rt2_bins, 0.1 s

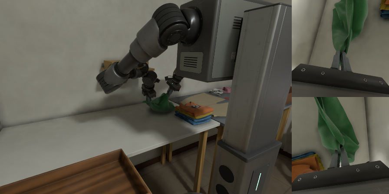R 555 -83 905, 38 22 -90, 91 8 41, 6. L 520 111 904, 52 -22 -83, -85 -17 -50, 6. Base. Camera -394 574 1234, 86 -42 -29, -44 -90 0

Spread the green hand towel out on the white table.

0 128 128 128 128 128 128 244 128 128 128 128 128 128 238 126 128 135
